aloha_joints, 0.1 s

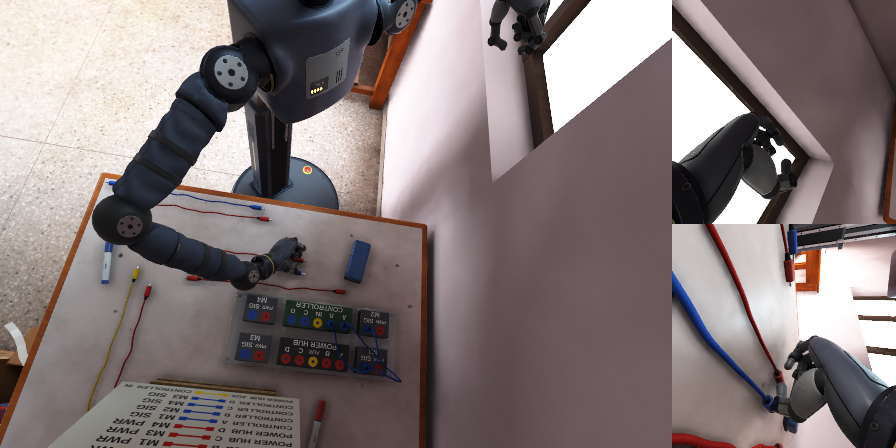R joints 61 69 -113 99 -22 38 -4, 370 -233 11, 52 50 -69, -69 72 0, 12, tips 17 28 107, 17 66 107, 7 44 74, -10 40 66, -22 40 59. L joints 13 124 44 136 93 -66 72, 387 212 586, 50 0 -87, -87 0 -50, 12, tips 17 -28 106, 17 -66 108, 6 -43 74, -10 -40 66, -21 -39 60. Torso joints 770. Base. Camera 552 -450 1044, -19 34 -92, 62 77 16
[0.223, 2.167, 0.762, 2.381, 1.621, -1.147, 1.257, 0.13, 0.017, -0.028, 0.106, 0.017, -0.066, 0.108, 0.006, -0.043, 0.074, -0.010, -0.040, 0.066, -0.021, -0.039, 0.060, 1.057, 1.206, -1.970, 1.727, -0.383, 0.656, -0.074, 0.12, 0.017, 0.028, 0.107, 0.017, 0.066, 0.107, 0.007, 0.044, 0.074, -0.010, 0.040, 0.066, -0.022, 0.040, 0.059, 0.770, 0.000, 0.000, 0.000]

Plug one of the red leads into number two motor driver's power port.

[0.220, 2.172, 0.763, 2.377, 1.620, -1.144, 1.258, 0.13, 0.017, -0.028, 0.106, 0.017, -0.066, 0.108, 0.006, -0.043, 0.074, -0.010, -0.040, 0.067, -0.021, -0.039, 0.060, 1.038, 1.190, -1.964, 1.702, -0.367, 0.657, -0.096, 0.13, 0.017, 0.027, 0.107, 0.017, 0.067, 0.107, 0.007, 0.044, 0.074, -0.010, 0.040, 0.066, -0.021, 0.040, 0.059, 0.770, 0.000, 0.000, 0.000]
